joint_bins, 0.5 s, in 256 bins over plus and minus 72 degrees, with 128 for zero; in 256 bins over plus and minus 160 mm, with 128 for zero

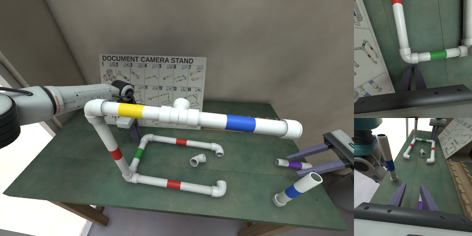R joints 94 95 -123 76 -32 81 -115, 313 -468 76, 12 77 -63, 98 -20 -5, 48. L joints 90 8 -118 53 -72 68 -69, 581 98 17, 0 0 -100, -94 34 0, 12. Torso joints 384. Base. Head -10 44. Camera 151 -14 537, 71 -13 -69, -17 -98 0

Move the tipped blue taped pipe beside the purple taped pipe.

105 117 101 117 171 141 74 95 128 128 128 128 128 128 128 24 128 128 128 128 128 128
